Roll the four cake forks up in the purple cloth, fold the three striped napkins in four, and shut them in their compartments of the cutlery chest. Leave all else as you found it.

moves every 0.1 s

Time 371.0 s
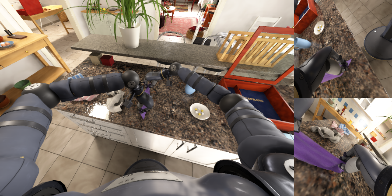C552 R501623372468595506407468518000t516536625i525549625m506547626r490543556l478542551e592587309 L494623324469595505406469513000t513467626i523455624m506452626r490457556l478459551e410567307 E494552

R503495500502500509500 L501495499501500510500
R502495499502500509500 L502495499501501510500e517486509
R502495499502500510500 L501495499501501510500
R503496499502500510500e504509492 L501496499501500510500
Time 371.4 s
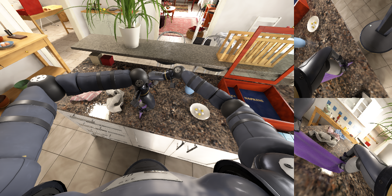C552 R502620372455589509413454517000t516536625i525549625m506547626r490543556l478542551e594592305 L494620324455589507412455514000t513467626i523455624m506452626r490457556l478459551e417562310 E494552

R503496500502500509500 L501496499502500510500
R502496500501500507500 L501496499502500508500
R501497500501500506500 L501497499501500506500
hold
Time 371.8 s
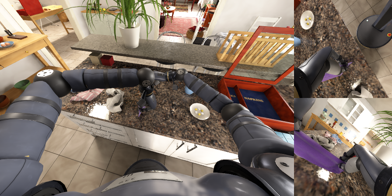C552 R502619372445583511418444516000t516536625i525549625m506547626r490543556l478542551e594595302 L494619324445583509418444512000t513467626i522455624m506452626r490457556l478459551e423559312 E494552

hold
hold
hold
hold
hold
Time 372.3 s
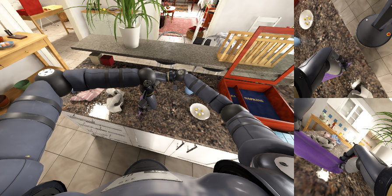C552 R502619372445583511419444516000t516536625i525549625m506547626r490543556l478542551e594596302 L494619324444583509418444512000t513467626i522455624m506452626r490457556l478459551e424559312 E494552

R500502498499499499500 L499502498
R499505497499499497500 L499505497
R498508495499500496500 L498507495
R499509494499500495500 L498509494
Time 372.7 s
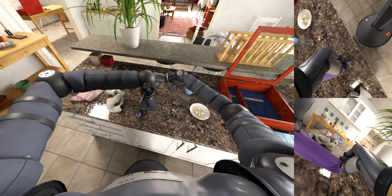C552 R502622370449585510416448516000t516536625i525549625m506547626r490543556l478542551e595595302 L493621322444583509418444512000t513467626i522455624m506452626r490457556l478459551e423560312 E494552

R501510493499500495500 L499510493
R502510493499500495500 L501510493
R505510494499500495500 L504509494
R507508495499500495500 L507508494
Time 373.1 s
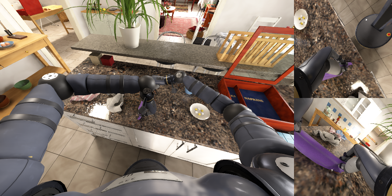C552 R503626368455589508413455517000t516536625i525549625m506547626r490543556l478542551e596594301 L494626320444583509418444512000t513467626i522455624m506452626r490457556l478459551e423562312 E494552

R509507495499500495500 L509508495
R510506495499500496500 L509507495
R510506495499500496500 L509506495499500499500
R510505496499501495500 L509505496499501497500
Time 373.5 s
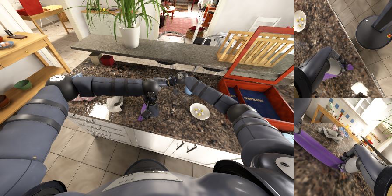C552 R508629366461592507410461518000t516536625i525549625m506547626r490543556l478542551e599593300 L498629318445583508418445513000t513467626i522455624m506452626r490457556l478459551e427565312 E494552

R511504497499501495500 L510504496500501495500
R511504497499501495500 L510504496500501494500
R511504496499501495500 L510504496499500494500
R512503497499501495500e508491499 L510503497499500494500
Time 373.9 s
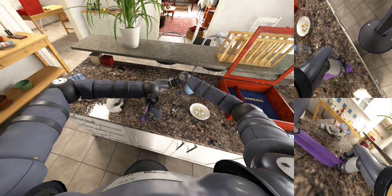C552 R513631364468595506408468520000t516536625i525549625m506547626r490543556l478542551e602591299 L503631316453588508414452514000t513467626i522455624m506452626r490457556l478459551e427568312 E494552

R512503497499501495500 L510503497499501494500
R512502497499501495500 L510503497499501494500
R511501497499501495500 L510502497499501493500
R512501497499502494500 L510500497499501493500
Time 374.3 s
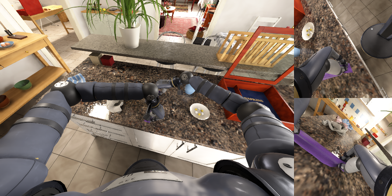C552 R518632363476597506406475523000t516536625i525549625m506547626r490543556l478542551e605588299 L508632315461592507409461516000t513467626i522455624m506452626r490457556l478459551e426571311 E494552

R512501496499502494500 L510500496499502493500
R512500496498501494500 L510500496498502493500
R513500497498501495500 L511500496498501493500
R512500497499501495500 L511500497499501493500
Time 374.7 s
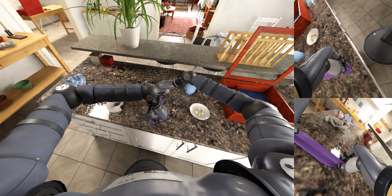C552 R524632361484599504405484525000t516536625i525549625m506547626r490543556l478542551e608585298 L513632313471596505406471519000t513467626i523455624m506452626r490457556l478459551e426574310 E494552

R512501497499501494500 L510500497499502493500
R512500497498501494500 L510501497499501493500e499504499
R512500497498502495500 L510501496499501494500
R512500497499502496500 L511500496499501495500
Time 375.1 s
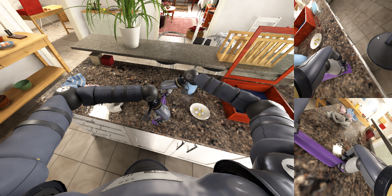C552 R530632360492600502404492528000t516536625i525549625m506547626r490543556l478542551e611582297 L517632312481598505404480522000t513467626i523455624m506452626r490457556l478459551e426576310 E494552

R512500496499502496500 L512500496499501495500
R513500496499502496500 L511500497499501495500
R512500497498502496500 L511500497499501495500
R512500497498502496500e505492498 L511500497499501496500
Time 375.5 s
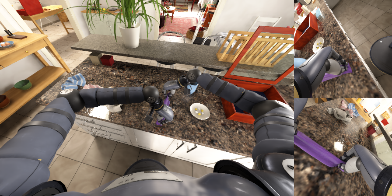C552 R535632358498600500405498531000t516536625i525549625m506547626r490543556l478542551e613580296 L523632311488599503404487523000t513467626i523455624m506452626r490457556l478459551e427579309 E494552

R512500497499502496500 L511500497499501496500
R513500497499502496500 L511500496499501496500
R513500496498502496500 L511500496499502496500
R512500496499502496500 L511500496499502495500
